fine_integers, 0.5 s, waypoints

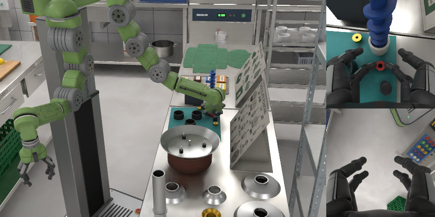R 173 -546 197, 0 0 -100, 53 85 0, 60, tips 18 -38 147, 18 38 147, -18 38 147, -18 -38 147. L 443 481 35, -31 61 -73, 89 46 0, 75, tips 18 45 147, 18 -46 147, -18 -17 145, -18 17 146. Base. Camera 1198 -1354 1149, -44 76 -48, 87 49 -3
17347,-54573,19674,-8618,-30183,-16,5960,1843,-3782,14651,1842,3779,14656,-1842,3779,14656,-1842,-3782,14657,44333,48079,3523,-12779,-20922,-5072,7496,1842,4536,14656,1842,-4560,14681,-1842,-1661,14546,-1842,1673,14564,0,0,0

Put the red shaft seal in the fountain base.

19946,-53391,20328,-8376,-30238,-16,5971,1843,-3772,14650,1842,3839,14656,-1842,3839,14656,-1842,-3841,14657,44667,47798,6011,-12878,-20862,-5108,7526,1842,4543,14654,1842,-4586,14682,-1842,33,13851,-1842,-22,13867,-5,2,-2
